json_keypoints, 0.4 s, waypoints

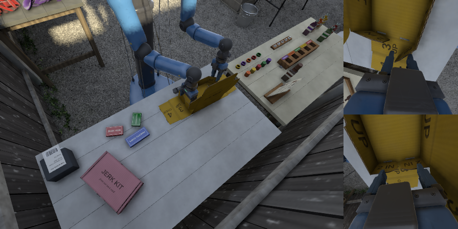R 506 -55 82, 2 0 -100, 100 -2 2, 86. L 468 222 69, 22 -12 -97, -97 3 -22, 37. Base. Camera 827 -465 893, -32 31 -90, 57 82 8
{"right": {"points": [504.4, -54.9, 202.4, 453.5, -53.5, 81.5, 559.3, -55.6, 83.3]}, "left": {"points": [441.5, 235.7, 185.5, 440.0, 222.4, 62.9, 495.3, 220.9, 75.5]}, "base": [0.0, 0.0, 0.000]}

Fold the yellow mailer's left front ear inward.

{"right": {"points": [500.6, -55.0, 183.1, 446.6, -54.0, 63.0, 554.8, -55.6, 63.1]}, "left": {"points": [468.0, 187.3, 185.0, 462.5, 174.8, 62.5, 517.6, 172.9, 73.1]}, "base": [-0.1, 0.0, 0.000]}
